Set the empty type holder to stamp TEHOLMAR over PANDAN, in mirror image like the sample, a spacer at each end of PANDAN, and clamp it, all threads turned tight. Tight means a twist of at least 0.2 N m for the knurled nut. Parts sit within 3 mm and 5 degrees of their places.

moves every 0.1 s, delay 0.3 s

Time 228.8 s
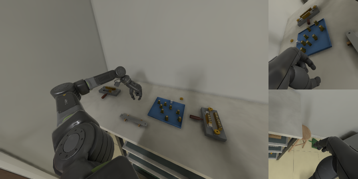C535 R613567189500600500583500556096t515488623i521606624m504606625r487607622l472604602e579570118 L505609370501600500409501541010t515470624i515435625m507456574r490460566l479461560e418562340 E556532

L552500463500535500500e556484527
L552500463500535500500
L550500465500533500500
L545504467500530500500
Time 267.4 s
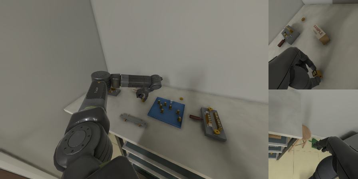C535 R613568189500600500583500556096t515488623i521606624m504606625r487607622l472604602e579570118 L510620388500600500573500432004t515467625i516440626m506456574r490460566l478461560e453559356 E556532

Lt501488496i502512496m500500497r500500497l501500497
Lt501485495i502515495
Lm500500497r500500497l501500497
L500497500t501485495i502515495m500500497r500500497l501500497
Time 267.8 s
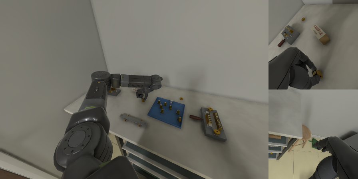C535 R613568189500600500583500556096t515488623i521606624m504606625r487607622l472604602e579570118 L510620388500600500573500432002t515466625i516441626m506456573r490460565l479461559e453559356 E556532

L500492500t502485495m500500497
L500483500m500500497r500500497l500500498
L500474500m500500497r500500497l500500498
L497470501500501500500
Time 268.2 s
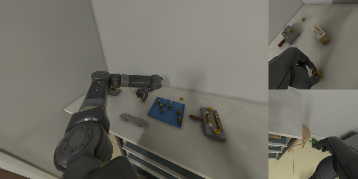C535 R613568189500600500583500556096t515488623i521606624m504606625r487607622l472604602e579570118 L510619388500600500573500432002t515465624i516442626m506456570r490460561l479461555e452558356 E556532

L491470504500503501500m500500497r500499498l500499498
L480477509501509501500
L467487514501515501500m500500497r500499498
L455495518502520501500
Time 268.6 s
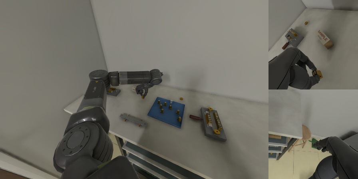C535 R613568189500600500583500556096t515488623i521606624m504606625r487607622l472604602e579570118 L509609388500600500572500430002t515465624i516442626m506456566r490460558l479461553e450556355 E556532

L447499522502523501500m500499498r499499499l500499499
L443499524503525502500
L443499524503526502500
L444499524503526501500r500498499l500499500e447514459
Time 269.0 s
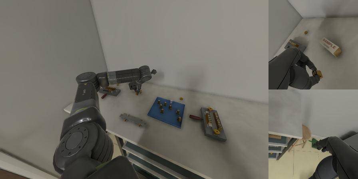C535 R613568189500600500583500556096t515488623i521606624m504606625r487607622l472604602e579570118 L493605395499600502553503415002t515465624i516442626m507455564r490459557l479460552e431558349 E556532

L443500524503526501500e452515458
L443499525503526500500e461515459
L442499525503526500500e468513463
L442501524503526500500
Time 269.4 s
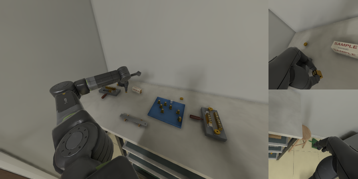C535 R613567189500600500583500556096t515488623i521606624m504606625r487607622l472604602e579570118 L470605405499600506520507402002t515465624i516442626m507455563r490457556l478458551e410563333 E555532

L444500524503526500500
L448500523503524500500
L453503521503522500500e497508493
L463505516503517500500
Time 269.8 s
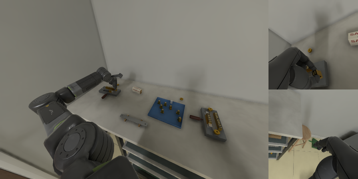C535 R613568189500600500583500556096t515488623i521606624m504606625r487607622l472604602e580571118 L448606415502599510485510402002t515465624i516442626m507455563r490457556l478458551e401568321 E556532

L477504511502511500500
L490502506502506500500
hold
hold
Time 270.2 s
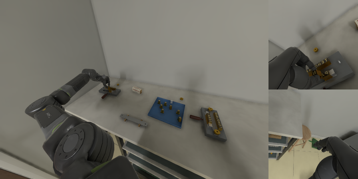C535 R613567189500600500583500556096t515488623i521606624m504606625r487607622l472604602e580570118 L432607422505599512463513408002t515465624i516442626m507455563r490457556l478458551e401570320 E556532

hold
hold
hold
hold
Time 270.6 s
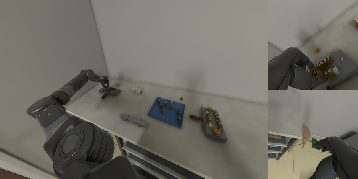C535 R613567189500600500583500556096t515488623i521606624m504606625r487607622l472604602e580570118 L432608423506599513461514409002t515465624i516442626m507455563r490457556l478458551e401570320 E556532

hold
L503498499
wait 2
L501499500
hold
L501500500
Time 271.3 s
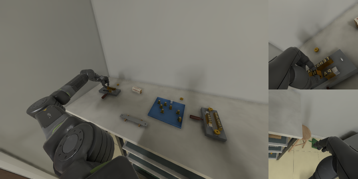C535 R613568189500600500583500556096t515488623i521606624m504606625r487607622l472604602e580570118 L432608423506599513461514409002t515465624i516442626m507455563r490457556l478458551e400570320 E556532

L501501500
L501503500500499499500
L500505499500498498500
L500506499
L501505499501499499500
L502505500
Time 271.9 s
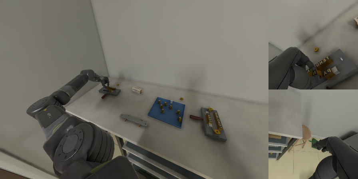C535 R613568189500600500583500556096t515488623i521606624m504606625r487607622l472604602e580570118 L432609423506599513462515409002t515465624i516442626m507455563r490457556l478458551e400571320 E556532

L502505500
L502505500
L501505499
L501505499
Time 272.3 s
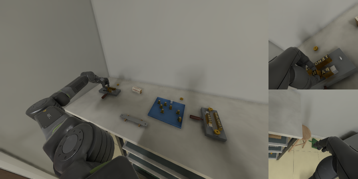C535 R613568189500600500583500556096t515488623i521606624m504606625r487607622l472604602e580570118 L432612422508599514463516408002t515465624i516442626m507455563r490457556l478458551e400571319 E556532

L501504499
L501502498
L500500498499500501500
L501501499497500502500
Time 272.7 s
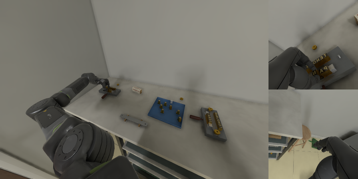C535 R613568189500600500583500556096t515488623i521606624m504606625r487607622l472604602e580570118 L432614422508599514463516408002t515465624i516442626m507455563r490457556l478458551e400572319 E556532

L502502501494500503500
L503504502492500503500
L504504503492500503500
L503504502493500503500
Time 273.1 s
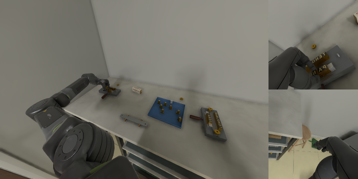C535 R613568189500600500583500556096t515488623i521606624m504606625r487607622l472604602e580570118 L432615422506599512463513408002t515465624i516441626m507455563r490457556l478458551e401571320 E556532

L503502501
L502500500498500501500
hold
Lt503486495i503515494
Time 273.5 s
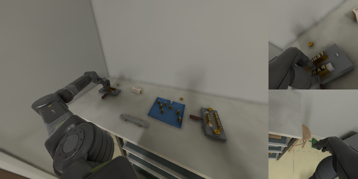C535 R613567189500600500583500556096t515488623i521606624m504606625r487607622l472604602e580570118 L432617423503600502463503407002t515465624i516441626m507455563r490457556l478458551e403568325 E556532

hold
Lt503487496i503514495
L502500500t501494498i501506498
Lt499500500i499500500
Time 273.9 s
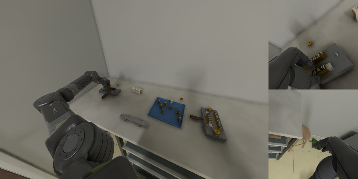C535 R613567189500600500583500556096t515488623i521606624m504606625r487607622l472604602e580570118 L433617423502600501463502407002t515465624i516441626m507455563r490457556l478458551e404568325 E556532

L502500500t499501500i499499500
Lt500502500i499498500
L501500500t500502500i499498500
Lt500504500i499496500
Lt500504500m500502503r500502504l501502502
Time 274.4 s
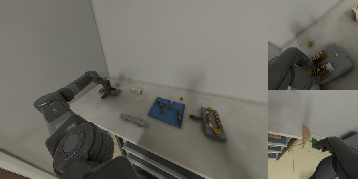C535 R613568189500600500583500556096t515488623i521606624m504606625r487607622l472604602e580570118 L433617423502600501463502407005t515467624i516440626m507455563r490457556l478458551e404568325 E556532

Lt500502500m500501503r500501503l500501503
Lm500501507r500502507l501502506
Lm500500504r500500504
Li500501499r500501503l500500503
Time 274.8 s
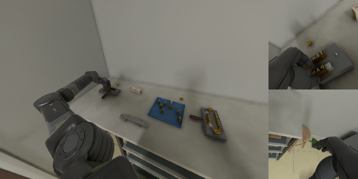C535 R613567189500600500583500556096t515488623i521606624m504606625r487607622l472604602e580570118 L433617423502600501463502407010t515471624i515436626m507456564r490458558l478459552e404568325 E556532

L501498500m500500502r500500502l500500502
L501495500r500500502l500500502
L501491500m500500502r500500502
L503485499m500500502
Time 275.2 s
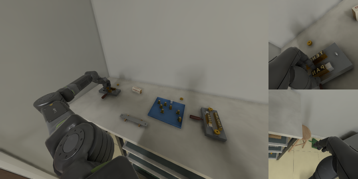C535 R613567189500600500583500556096t515488623i521606624m504606625r487607622l472604602e580570118 L433617423502600501463502407010t515471624i515436625m507456569r490459563l478460557e404568325 E556532

L505480497r500501501
L514482492500499501500m499500502r500501501
L524489485500497501500m499500502e494499493
L538494477500496500500e493501491
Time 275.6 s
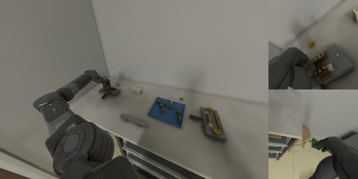C535 R613567189500600500583500556096t515488623i521606624m504606625r487607622l472604602e580570118 L433612422502600501463502407009t515471624i515436625m507457572r490459565l478461559e404567325 E556532

L548497470499496500500e494500491
L554499465499495500500e496498495
L557499463499495501500e499497499
L558499463500494500500e503497505
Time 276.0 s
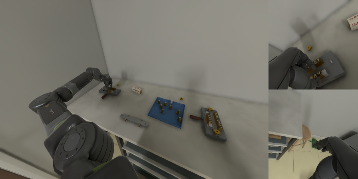C535 R613568189500600500583500556096t515488623i521606624m504606625r487607622l472604602e580570118 L443609416502600502466502406009t515471624i515436625m506457573r490460566l478461559e401567322 E556532

L558500464499495500500e507496511
L559499463499494500500e513495518
L557499464499494500500e516494522
L558499463499494500500e521494527
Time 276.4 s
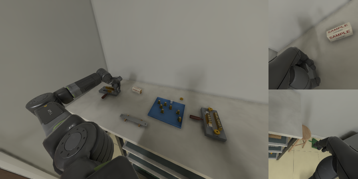C535 R613568189500600500583500556096t515488623i521606624m504606625r487607622l472604602e580570118 L465609401501600502473502404009t515471624i515436625m506457574r490460566l478461559e402566323 E556532

L558499464499495500500
L559500463499495500500
L557500464500495500500
L557499464500494500500
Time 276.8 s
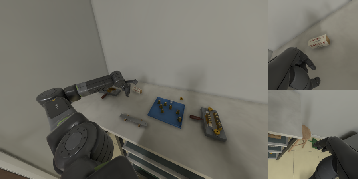C535 R613568189500600500583500556096t515488623i521606624m504606625r487607622l472604602e579570118 L487609387501600501481501402009t515471624i515436625m506457574r490460566l478461559e410563334 E556532

L558499464499494500500
L557500464499494500500
L557500464499495500500e570487528
L557499464499495500500
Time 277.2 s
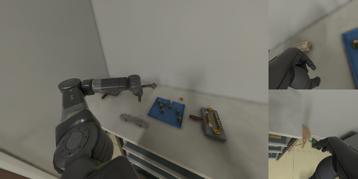C535 R613568189500600500583500556096t515488623i521606624m504606625r487607622l472604602e579571118 L509609372500600501488501401009t515471624i515436625m506457574r490460566l478461559e430559348 E556532

L557498464500494500500
L557500463500494500500
L556501463499495500500
L552503466499495500500e572497493
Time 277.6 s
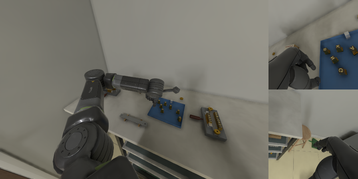C535 R613567189500600500583500556096t515488623i521606624m504606625r487607622l472604602e579570118 L531608357500600500495500400009t515471624i515436625m506457574r490460566l478461559e459554357 E556532

L546505470499496500500e563492488
L533506479500497500500e545489488
L520505487e528494491
L508503494500499499500e512499496
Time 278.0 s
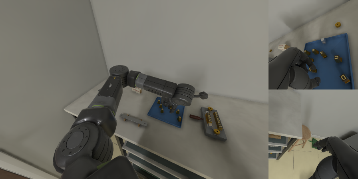C535 R613567189500600500583500556096t515488623i521606624m504606625r487607622l472604602e579570118 L552609343500600500503500400009t515471624i515436625m506457574r490460566l478461559e487552355 E556532

hold
hold
hold
hold
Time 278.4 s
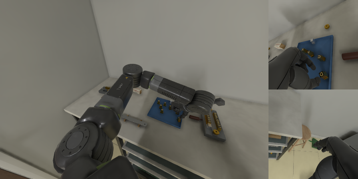C535 R613568189500600500583500556096t515488623i521606624m504606625r487607622l472604602e579571118 L560612338500600500505500400009t515471624i515436625m506457574r490460566l478461559e494551353 E556532

hold
hold
L498500501
L497500502
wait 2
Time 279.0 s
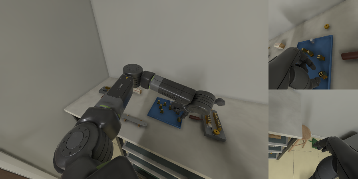C535 R613568189500600500583500556096t515488623i521606624m504606625r487607622l472604602e579571118 L560612338500600500505500400009t515471624i515436625m506457574r490460566l478461559e494551353 E556532

hold
L501504500
L503510500
L504515500
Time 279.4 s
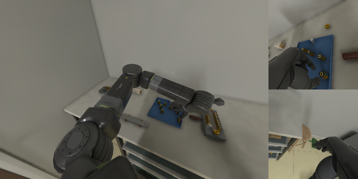C535 R613568189500600500583500556096t515488623i521606624m504606625r487607622l472604602e579571118 L559612339500600500505500400009t515471624i515436625m506457574r490460566l478461559e494552353 E556532

L503515501501499500500
L501511500
L500507500
hold
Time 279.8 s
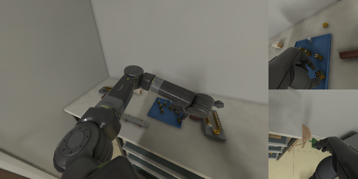C535 R613568189500600500583500556096t515488623i521606624m504606625r487607622l472604602e579571118 L561617338500600500506500400009t515471624i515436625m506457574r490460566l478461559e496554352 E556532

hold
L499500501
Li501500500
hold
